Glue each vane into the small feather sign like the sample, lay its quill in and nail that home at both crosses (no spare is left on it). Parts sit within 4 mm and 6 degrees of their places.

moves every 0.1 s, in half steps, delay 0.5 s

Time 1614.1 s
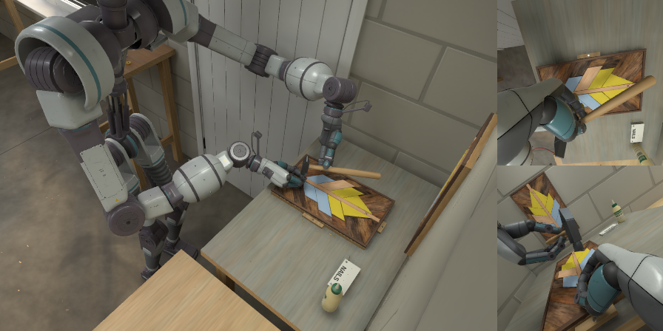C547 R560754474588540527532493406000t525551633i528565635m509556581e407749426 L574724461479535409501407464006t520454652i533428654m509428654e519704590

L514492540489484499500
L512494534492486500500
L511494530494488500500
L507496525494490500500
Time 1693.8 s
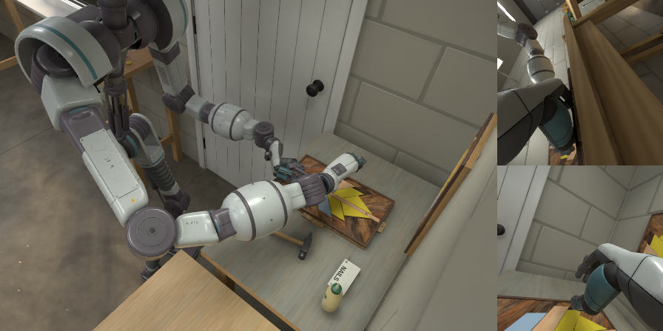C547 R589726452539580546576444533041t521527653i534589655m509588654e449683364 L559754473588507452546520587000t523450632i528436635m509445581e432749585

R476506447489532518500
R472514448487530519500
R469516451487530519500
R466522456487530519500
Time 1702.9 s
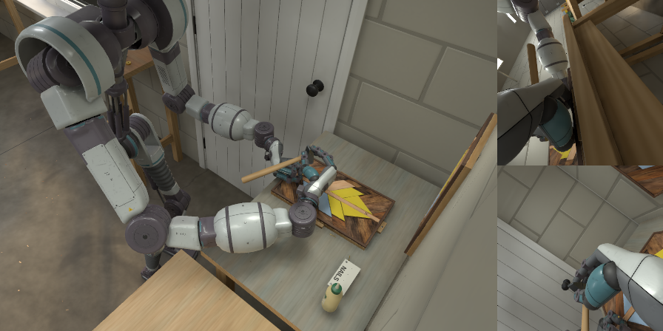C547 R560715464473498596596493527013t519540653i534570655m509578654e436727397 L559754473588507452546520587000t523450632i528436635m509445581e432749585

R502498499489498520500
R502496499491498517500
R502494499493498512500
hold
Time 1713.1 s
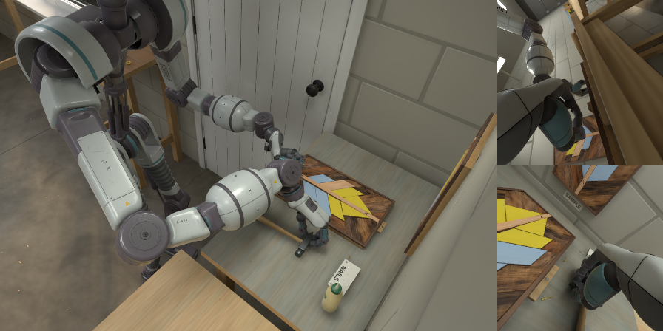C547 R558756410497599485581494442015t527541652i534573655m509579654e444692366 L558745477588507452546520587000t524450633i528436635m509444581e434747593

Rm500498501
Rt498493500m500497500
Rt499496501
Rt499498501
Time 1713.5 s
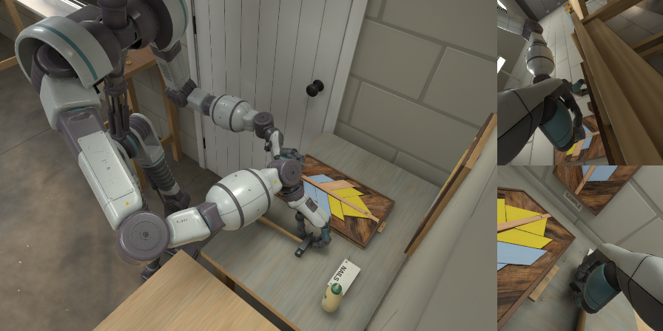C547 R558756410497599485581494442040t523529652i534589654m509591654e444692366 L558745477588507452546520587000t524450633i528436635m509444581e434747593

Rt500499501
Rt501500500
Rt501501500
R498502499t501502500
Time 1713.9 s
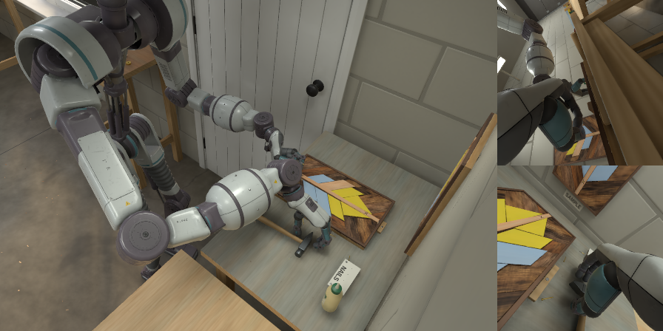C547 R558756410497599485581494442048t519521653i534590655m509589654e444692366 L558745477588507452546520587000t524450633i528436635m509444581e434747593

R499480498499500498500t501503500
R500454500t501503500e503478489
R506436505499498498500t501503500
R508438512501494496500i500497500m500498500
R516454525505484490500t501505500i500494500m500495500
R522464533508474485500t501506500i500494500
R528470538509470481500t500506500i500493500m500495500e486492488
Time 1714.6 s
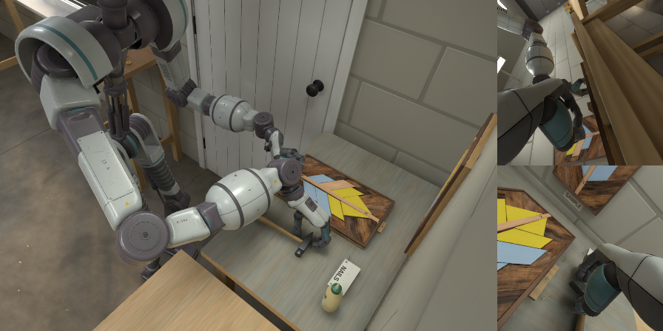C547 R558753410497599486581494442045t520524654i534590655m509589654e444690365 L559745477588507452546520587000t524450633i528436635m509444581e434747593

R531472541508470479500t500505500i500494500m500495500e486494489
R532474543511470480500t500505500i500493500m500495500e489498491
R532476545511470480500t500505500i500493500m500495500e487500491
R532476543510470478500t500505500i500493500m500495500
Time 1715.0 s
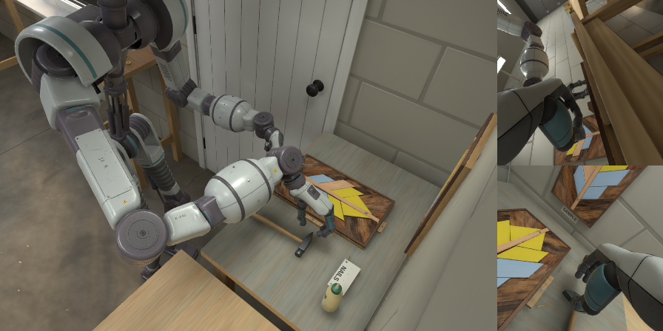C547 R561741414504599488585490448038t521528654i534585655m509586654e443687363 L559745477588507452546520587000t524450633i528436635m509444581e434747593

R532476543510468478500t500505500i500493500m500495500
R530484543511468480500t500506500i500493500m500495500
R530486545511470480500t500506499i500493499m500495500
R531488547510470478500t500506500i500494499m500495500e499506502
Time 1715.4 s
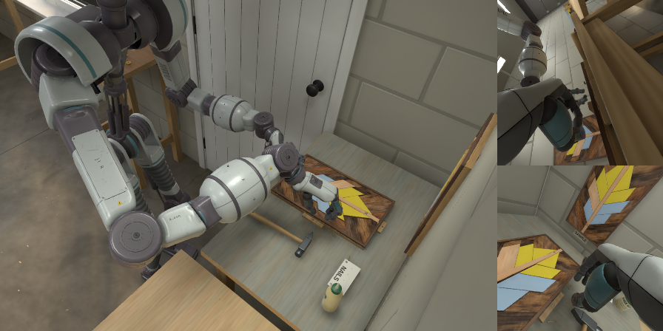C547 R568735423519598496593481467024t521534654i534577655m509580654e441686361 L558745477588507452546520587000t524450633i528436635m509444581e434747593

R529494548510468478500t500505500m500495500
R527498548511468480500t500504500m500495500
R527502550511470480500t500505500m500495500
R527504550513470480500t500505500
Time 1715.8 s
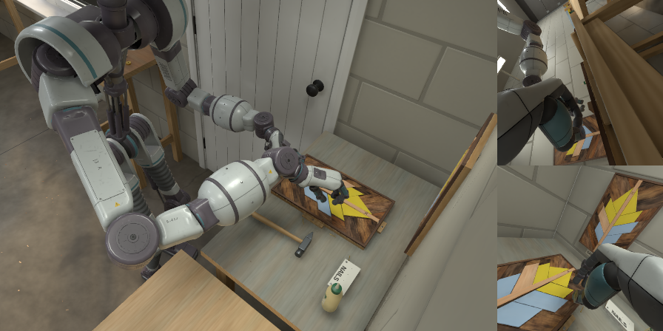C547 R575730433532594509594469487010t522541654i534569655m509574655e440687361 L558745477588507452546520587000t524450633i528436635m509444581e434747593

R528508552513468480500t500508497i499497499m499496498
R528510552510468478500t502520492i497491496m499491495
R526514553508470479500t503524490i497489495m499489494
R526514553511470480500t502515495i498493497m499493497
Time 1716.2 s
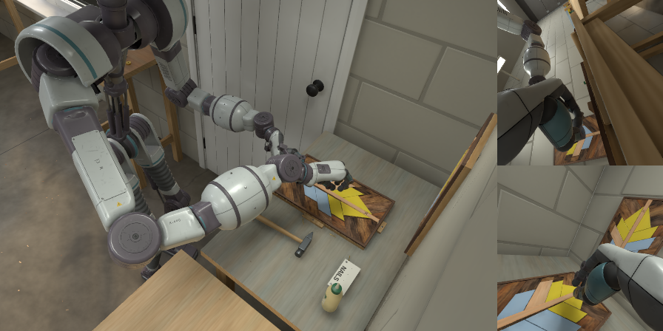C547 R581729444542588523590456506000t522547653i534564654m509567655e442688363 L559745477588507452546520587000t524450633i528436635m509444581e434747593

R528514552511470480500t501507498i499496499m499497499
R528514552509470481500t500499500i499500500m499501501
R527516555509470481500i499500500
R529514554511470480500i500499500
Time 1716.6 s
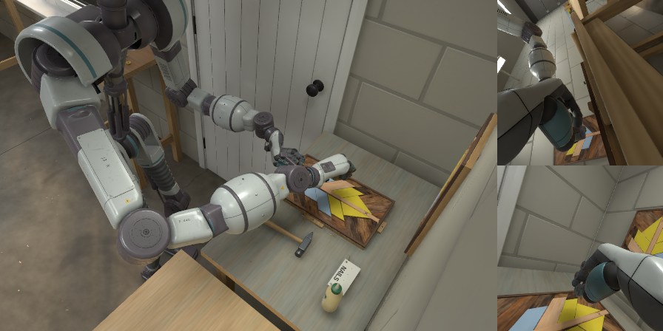C547 R587730456547579539579442521000t521553652i534563654m509563653e448688366 L559745477588507452546520587000t524450633i528436635m509444581e434747593

R529516554509470481500i500499500
R527518548509470481500
R523520543508472483500
R514534531505482490500
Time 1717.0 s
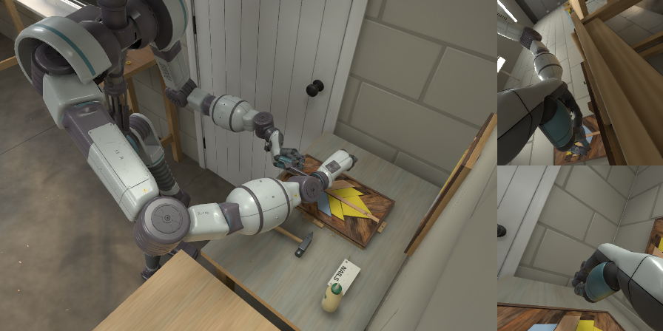C547 R593732468547569555563430533000t521551653i534564654m509564654e460684374 L559745477588507452545520587000t524450633i528436635m509444581e434747593

R508540519m500499499
R502530506
R499510502500500500500t500502500
R499498498
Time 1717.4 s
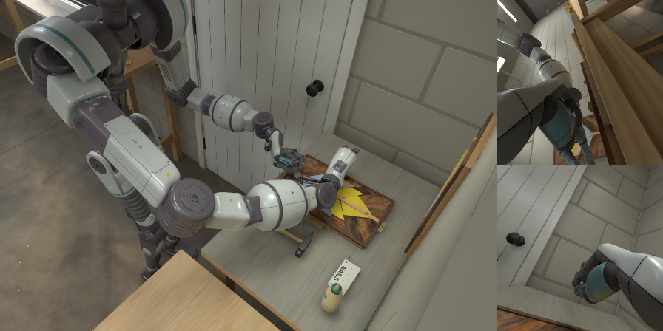C547 R598735480542558570544419540000t521551652i534564655m508564654e473685390 L559745477588507452545520587000t524450633i528436635m509444581e434747593

hold
L497502503
L482504510
L463506517
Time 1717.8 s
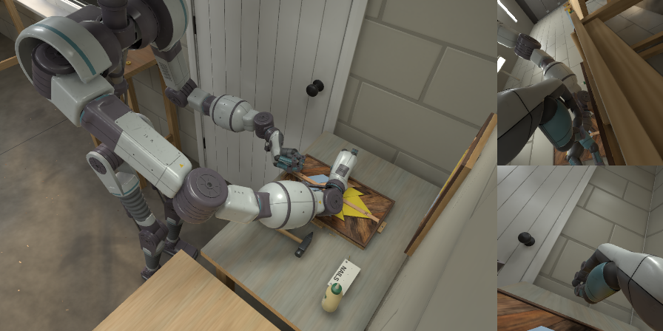C547 R600742484540555573539418541000t521551653i534564655m508563654e475689397 L559745477588507452546520587000t524450633i528436635m509444581e434747593

L454510522
L457512523
L471518515e461498503
L487526506e477502492
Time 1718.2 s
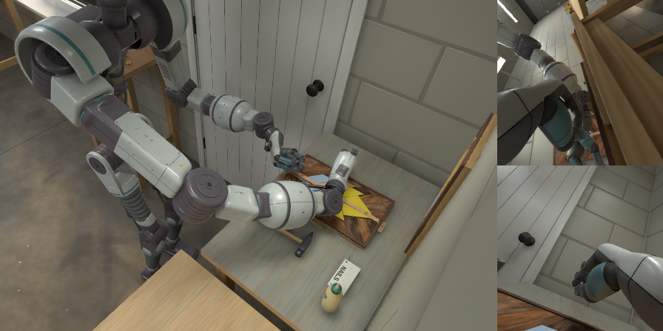C547 R600742483540555573539418541000t521551653i534564655m508564654e475689396 L558745477588507452546520587000t524450633i528436635m509444581e433746593

L496530501e483504484
L499526498e487506483
L499516498e495504489
L501508498e501502498
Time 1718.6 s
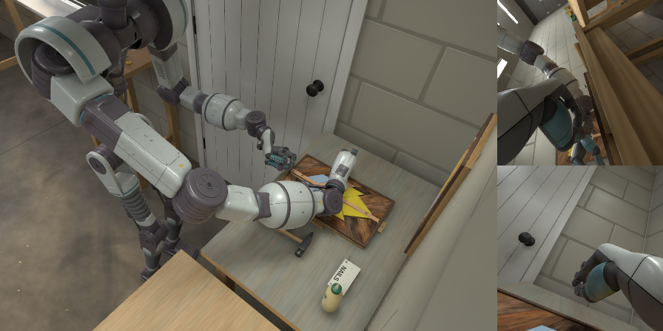C547 R599741483540555573539418541000t521551653i534564655m508564654e475689396 L549747482588507452546520587000t524450633i528436635m509444581e422745595

L505498496
hold
L504502499
hold
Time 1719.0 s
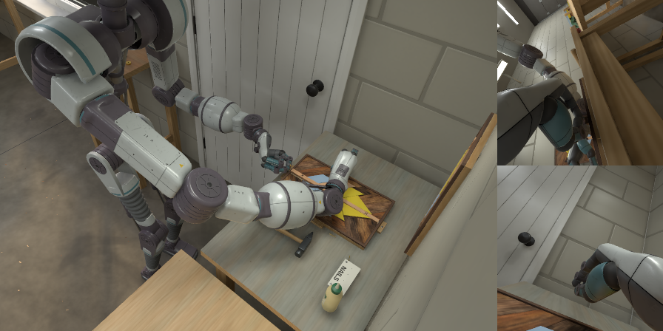C547 R600742483540555573539418541000t521551653i534564655m508564654e475689396 L548753482588507452546520587000t524450633i528436635m509444581e420746592

L501500498
L501500498
L503500497
hold
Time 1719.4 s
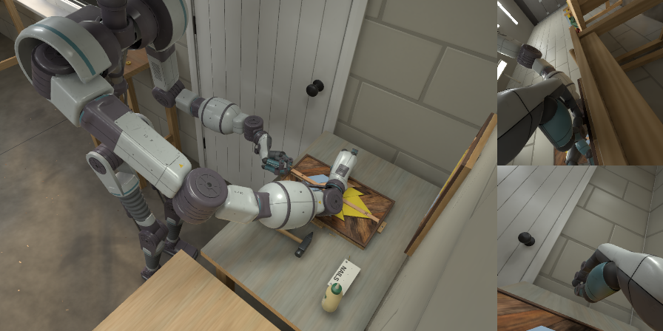C547 R600742483540555573539418541000t521551653i534564655m508564654e475689396 L548753481588507452546520587000t524450633i528436635m509444581e421747592

L500498500
L497498503
hold
hold
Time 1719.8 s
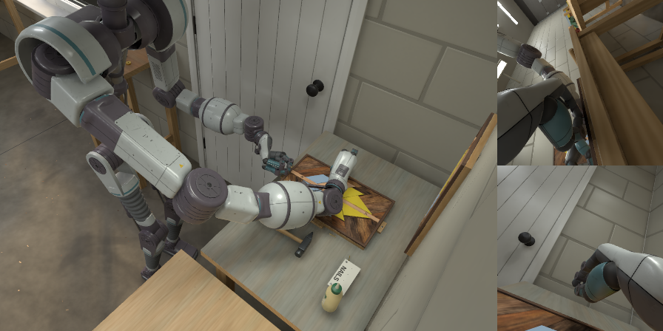C547 R600742483540555573539418541000t521551653i534564655m508564654e475689396 L549753481588507452546520587000t524450633i528436635m509444581e421747591

hold
L503490497
L508482493
L519486486
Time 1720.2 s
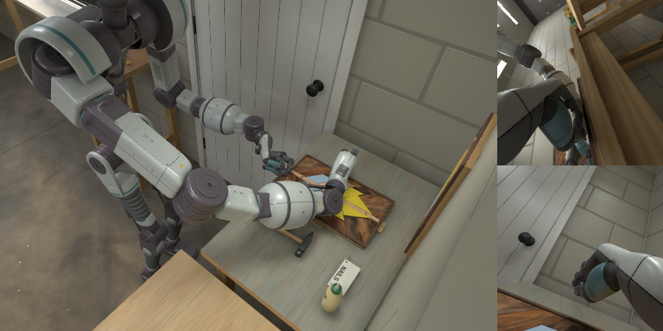C547 R600742483540555573539418541000t521551653i534564655m508564654e475689396 L549753481588507452546520587000t524450633i528436635m509444581e421747592

L529496477
L535500471
L535502471e542508481
L527504479e531504486
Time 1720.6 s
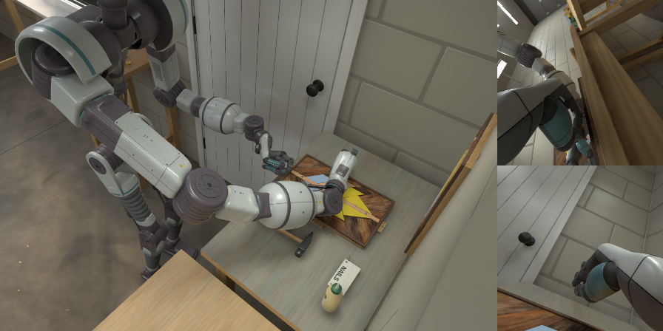C547 R600742483540555573539418541000t521551653i534564655m508564654e475689396 L550751481588507452546520587000t524450633i528436635m509444581e423747592

L515506487e518502490
L507506494
L505510496
L503508497
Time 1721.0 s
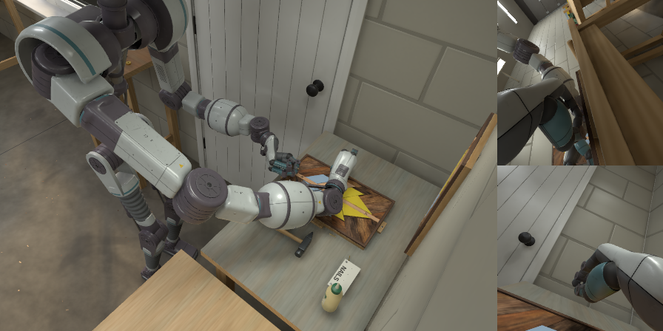C547 R600742483540555573539418541000t521551653i534564655m508564654e475689396 L556751475588507452546520587000t524450633i528436635m509444581e430748588

L501506498
L500506500
L501506502
L500504500
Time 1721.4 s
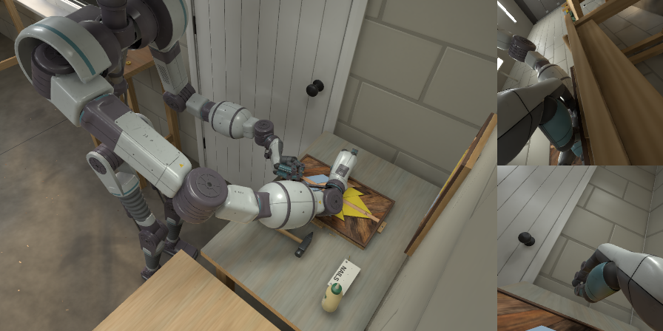C547 R599742484540555573539418541000t521551653i534564655m508564654e475689397 L559752473588507452546520587000t524450633i528436635m509444581e433749586

L500504500
L500504500
hold
hold
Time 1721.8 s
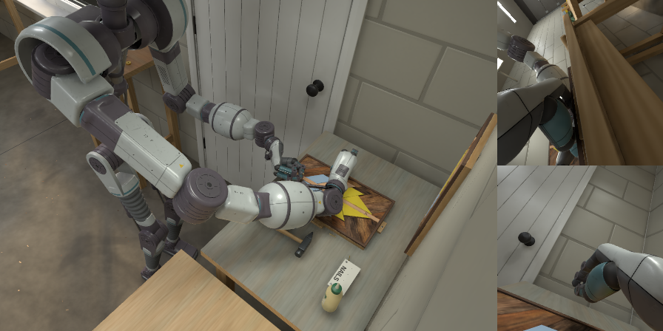C547 R600742483540555573539418541000t521551653i534564655m508564654e475689396 L559753473588507452546520587000t524450633i528436635m509444581e433749585

R503472491t500499500i500501500m501502501
R506444479t500490500i502512501m501511501
R501430462497506503500t500480500i501519500m500518501
R490442453495512510500t500478500i500519500m500519500
R483460442494520514500t500485500i499514499m500515500
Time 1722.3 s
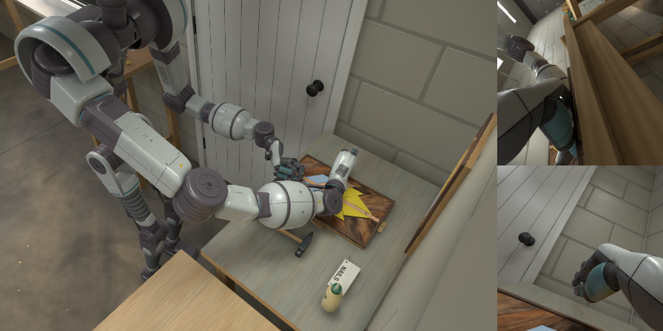C547 R599742483540555573539418541000t521551653i534564655m508564654e475689397 L559754473588507452546520587000t523450633i528436635m509444581e433749585

R478476440491526519500m500508500
R474490439489528520500
R475486438489528520500
R474492439489528520500
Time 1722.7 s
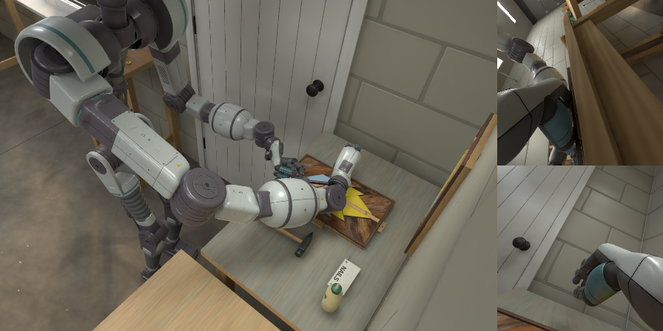C547 R600731478541557571542419541020t521538653i535578655m509578655e472681386 L559754473588507452546520587000t523450633i528436635m509444581e433749585

R475490438487528520500
R474494439488528522500
R475492438489528520500
R474498441489528520500
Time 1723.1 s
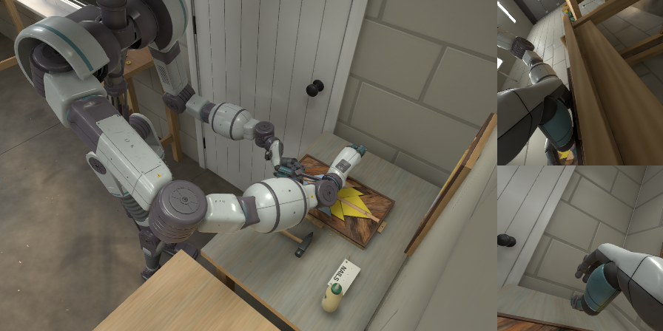C547 R595727464545568558560429536041t521527653i534588654m509589655e461675370 L559754473588507452546520587000t523450633i528436635m509444581e433749585

R471502444488528522500
R470504448487530520500
R470510448487530520500
R467518451488528522500e487482485
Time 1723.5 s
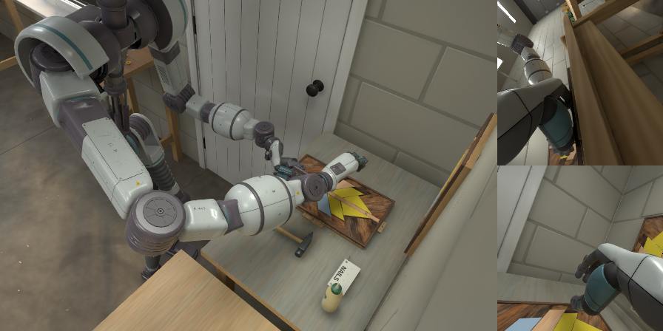C547 R590725450544579542577442527041t521527653i534588654m509589655e451670361 L559754473588507452546520587000t523450633i528436635m509444581e433749585

R467516453487528520500e492476488
R465524458488528522500e493486492
R465528458488528522500e496494495
R463532459488528522500e499494498
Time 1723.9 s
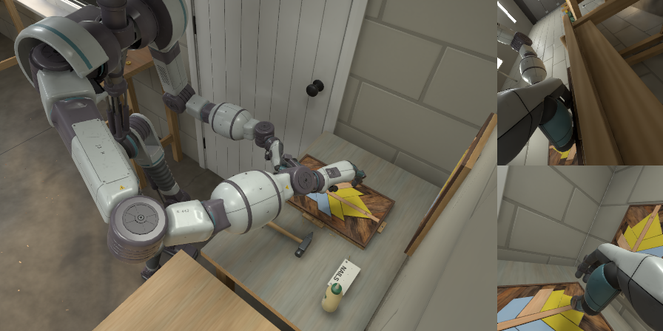C547 R583726438539588526589456513041t521527653i534588654m509589655e445669356 L559754473588507452546520587000t523450633i528436635m509444581e433749585

R461536461488528522500e504496501
R462536463487530520500e507498504
R460540464488528522500
R461536466488528522500
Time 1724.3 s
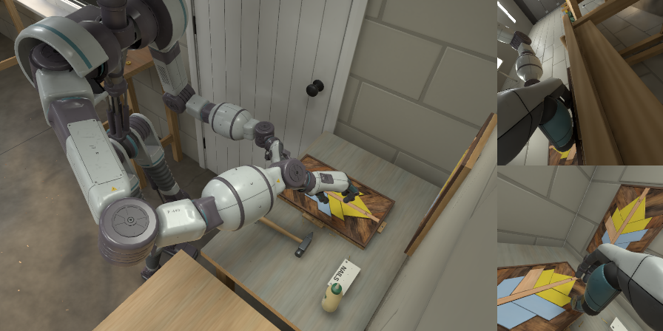C547 R575731427529595511596471496041t521527653i534588654m509589655e443666353 L559754473588507452546520587000t523450633i528436635m509444581e433749585

R463536465487528520500
R471532471489522518500
R480524481491516513500
R491512492496508507500
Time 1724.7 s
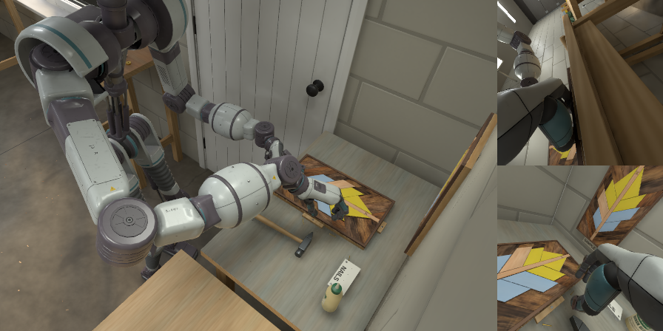C547 R566738418515599499596485477041t521527653i534588654m509589655e443666353 L559754473588507452546520587000t523450633i528436635m509444581e433749585

hold
hold
R500502500
hold
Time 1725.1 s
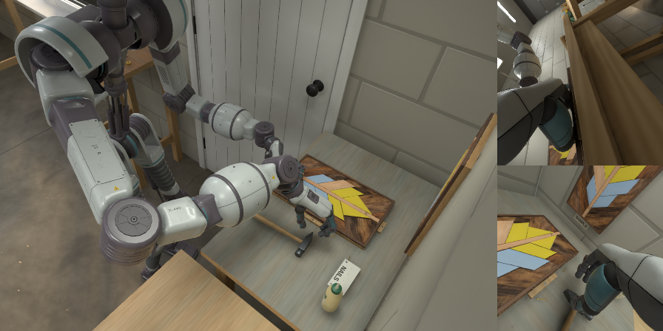C547 R558745410501599490592495461041t521527653i534588654m509589655e445667355 L559754473588507452546520587000t523450633i528436635m509444581e433749585

hold
R501512496502510499500e503504503
R500524494503520497500e504514507
R498530494505522496500e502522508
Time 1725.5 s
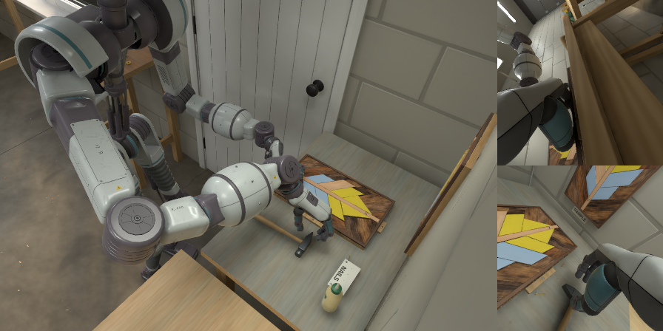C547 R557746409499599488591496459041t521527653i534588654m509589655e445667355 L559754473588507452546520587000t523450633i528436635m509444581e433749585

R498530494505520496500
R498524494503514497500
R499520498
R500520500
R500520500
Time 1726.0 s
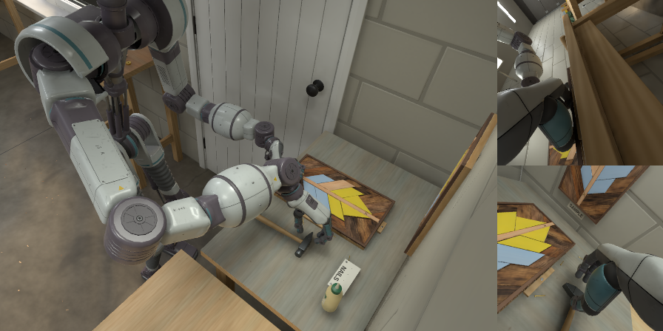C547 R557750408499600491586496449041t521527653i534588654m509589655e446670356 L559754473588507452546520587000t523450633i528436635m509444581e433749585

R500512500
hold
Rt499502500i500499500m500498500
Rt499505500i500496500m500494500
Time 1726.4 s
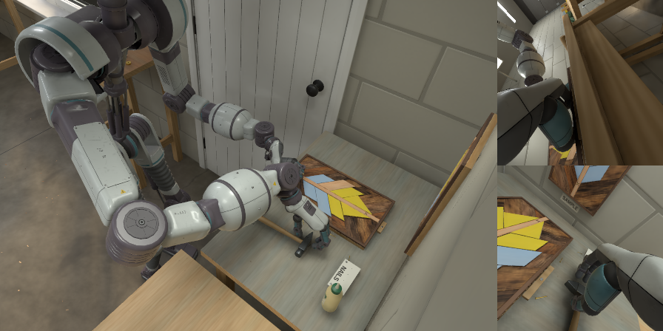C547 R557755408500600493582496443041t521527653i534588654m509589655e446673358 L559754473588507452546520587000t523450633i528436635m509444581e433749585

Rt499509500i500492500m500491500
Rt500512500i500490500m500490500
Rt500512500i500489500m500490500
Rt500511500i500490500m500499500
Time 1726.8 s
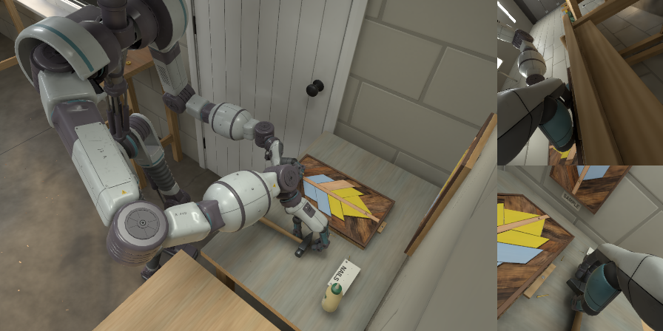C547 R557756408500600493582496443040t522527653i534588654m509588655e446674358 L559754473588507452546520587000t523450633i528436635m509444581e433749585

Rt500504498i499499499m500497498
Rt502517493i498496497m499491495
Rt503529487i497489494m499484492
Rt504532487i498487495m499484493
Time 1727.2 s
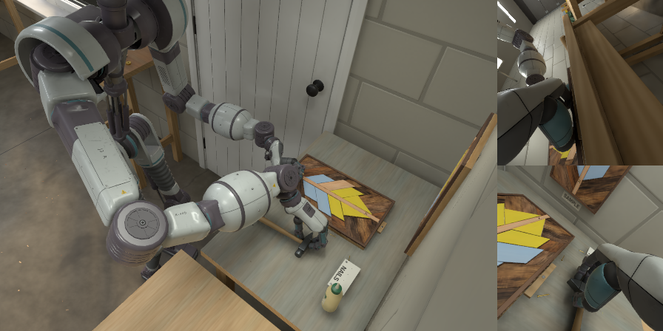C547 R557756408500600493582496443020t522537653i534577654m509578655e446674358 L559754473588507452546520587000t523450633i528436635m509444581e433749585

R502500499i498486495m499482493
hold
hold
Ri498486495
